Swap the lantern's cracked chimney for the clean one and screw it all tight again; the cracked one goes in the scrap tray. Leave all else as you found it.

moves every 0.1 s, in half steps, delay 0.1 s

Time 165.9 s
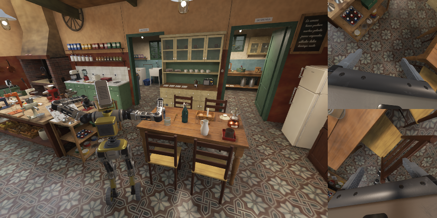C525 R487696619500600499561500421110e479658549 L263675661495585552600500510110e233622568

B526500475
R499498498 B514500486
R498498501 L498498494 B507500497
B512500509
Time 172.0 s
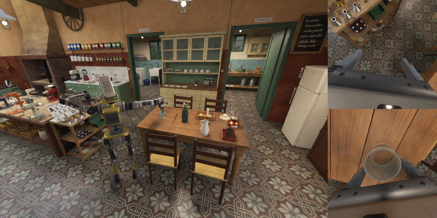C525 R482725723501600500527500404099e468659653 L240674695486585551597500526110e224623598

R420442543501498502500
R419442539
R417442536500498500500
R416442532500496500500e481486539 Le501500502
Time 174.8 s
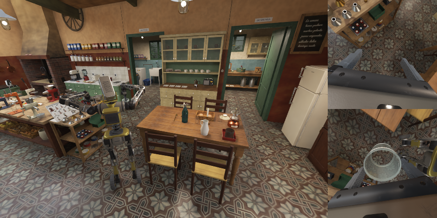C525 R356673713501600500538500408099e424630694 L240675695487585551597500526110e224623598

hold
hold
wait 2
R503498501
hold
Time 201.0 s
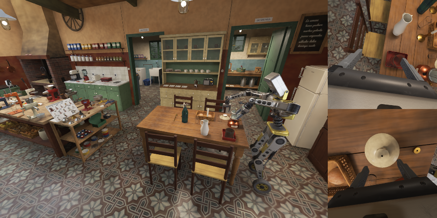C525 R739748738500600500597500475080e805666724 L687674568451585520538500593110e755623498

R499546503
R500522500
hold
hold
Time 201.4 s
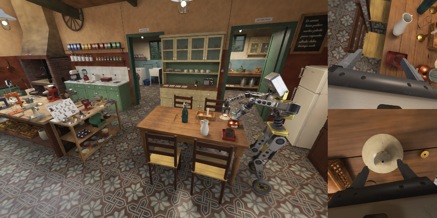C525 R739754738500600500597500475080e803669723 L687674568451585520538500593110e755623498

hold
hold
R501522502500500500494
R503542503
R503544501
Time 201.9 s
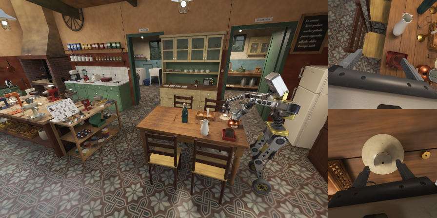C525 R739759738500600500597500475074e802672722 L687675568451585520538500593110e755623498

R500534500
R500520500
hold
R500500500
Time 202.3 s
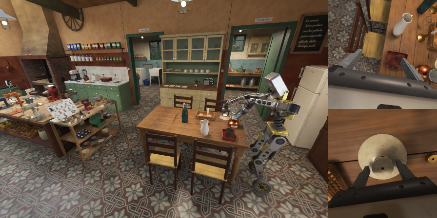C525 R739763738500600500597500475074e801674721 L687675568451585520538500593110e755623498

R500498500500500500475
hold
R500500500
hold
hold
R500500500500500500490
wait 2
R500470500500498500500
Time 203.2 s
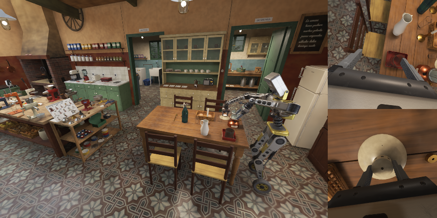C525 R739763738500600500597500475056e801674721 L687675568451585520538500593110e755623498

R500438500500494500500
R500410500500490500500
R500398500500486500500
R499392498500486500500e520444514
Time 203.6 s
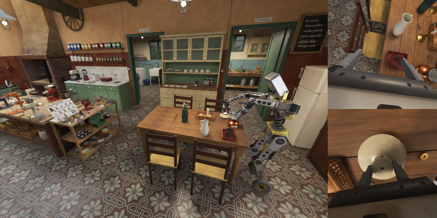C525 R739749738500600501598500481056e806666724 L687674568451585520538500593110e755623498

R500392496499486498500
R501394485497484499500
R502398471498484501500
R503404458500486500500
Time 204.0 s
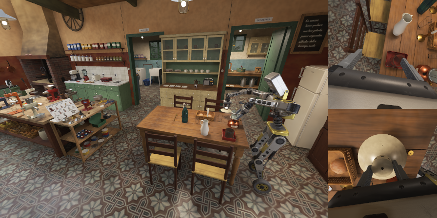C525 R739725736500600500600500492056e810655726 L687675568451585520538500593110e755623498

R503410445500486500500
R503416435500486500500
R504424426499486498500
R505432417499484498500
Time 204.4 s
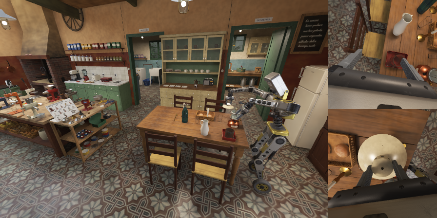C525 R740706723500600500600500503056e813649726 L687675568451585520538500593110e755623498

R505438412500484500500e493468492
R504446409500486500500e488468490
R504452404500486500500e481474488
R506460402498484501500e475476486
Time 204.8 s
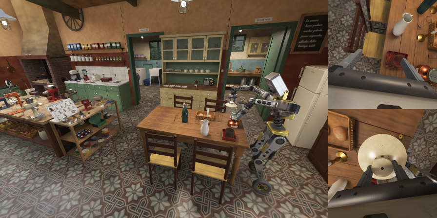C525 R741693704500600500599500515056e810642724 L687674568451585520538500593110e755623498

R507470399497484499500
R507482399499486498500
R505494406500488500500
R504510430498490501500
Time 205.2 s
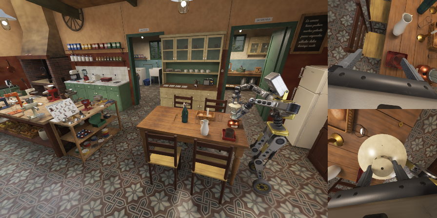C525 R743688682500600500597500526056e802638720 L687674568451585520538500593110e755623498

R502522461498492501500
R501518485500496500500
hold
hold
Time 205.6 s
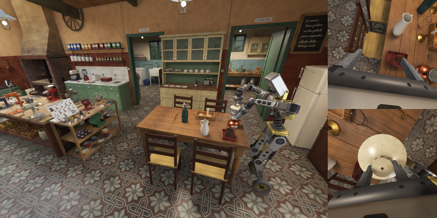C525 R743691674500600500595500530056e800639719 L687674568451585520538500593110e755623498

hold
R501516502
R501534502
R500536500
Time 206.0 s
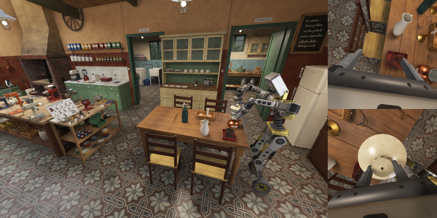C525 R743694674500600500595500530056e799641719 L687674568451585520538500593110e755623498

R501528497e501504502
R500528500
R500530500
R500534500
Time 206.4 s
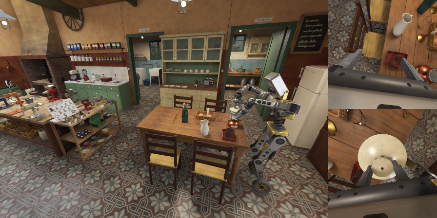C525 R743701674500600500595500530056e799643720 L687674568451585520538500593110e755623498

R500532500
R500526500
R500518500
R500510500
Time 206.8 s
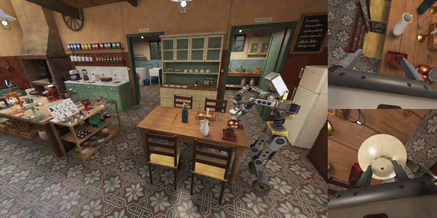C525 R743707674500600500595500530056e799645720 L687675568451585520538500593110e755623498

hold
hold
R500502500500500500525
hold
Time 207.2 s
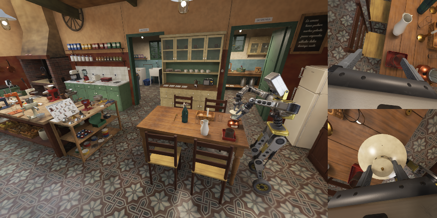C525 R743708674500600500595500530057e799646720 L687674568451585520538500593110e755623498

hold
hold
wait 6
R497472499
R501446502500500500482
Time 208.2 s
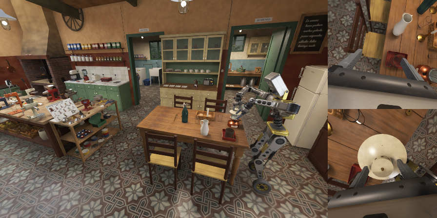C525 R743708674500600500595500530081e799646720 L687675568451585520538500593110e755623498

R510448515
R522464535
R537484559
R549502580
